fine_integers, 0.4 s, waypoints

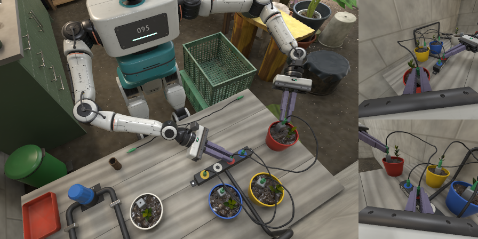R 639 131 65, 59 70 -41, 76 -65 0, 11. L 612 383 138, 70 -59 -40, -64 -77 0, 11. Camera 845 -121 804, -51 16 -84, 39 92 -6
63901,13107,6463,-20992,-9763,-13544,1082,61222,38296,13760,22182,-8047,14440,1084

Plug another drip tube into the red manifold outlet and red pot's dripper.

64046,12834,4212,-21465,-9786,-13151,0,61098,38334,11507,22493,-8189,13982,0
